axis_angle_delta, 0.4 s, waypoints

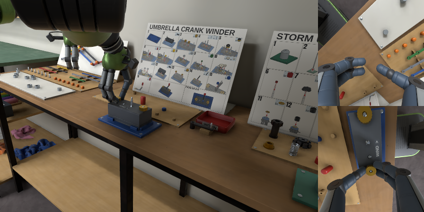R 405 49 74, -2 -1 -100, -100 2 2, 18, tips 0 -19 144, 12 14 145, -12 18 146. L 459 327 110, -1 0 -100, 70 72 -1, 22, tips 0 20 130, 12 -19 131, -12 -19 130. Base. Camera -50 -405 302, 78 51 -37, 56 -82 5

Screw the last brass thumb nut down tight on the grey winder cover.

right position: 0.1 0.1 0.0; rotation: 0.02 -0.02 1.00 32.3; gripper: 1.7; thumb: 0.0 0.2 0.0; index: 0.0 0.0 0.1; middle: 0.0 -0.1 0.0
left position: 0.0 0.0 0.0; gripper: 2.2; thumb: 0.0 0.0 0.0; index: 0.0 0.0 0.1; middle: 0.0 0.0 0.1
base: 0.0 0.0 0.0
